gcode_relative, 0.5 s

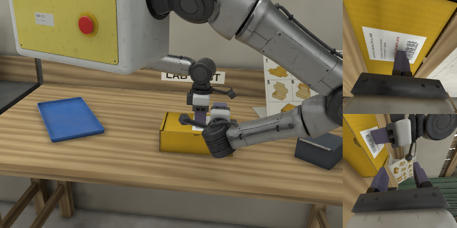R 309 -205 168, 94 34 -7, 6 3 100, 60. L 401 -109 97, 0 0 -100, -94 -35 0, 0. Base. Camera -630 -515 608, 82 41 -41, 46 -89 2

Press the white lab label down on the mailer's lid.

T2 G91 G1 X-1.0 Y1.5 Z6.7 A0.0 B0.0 C0.0 S40.0
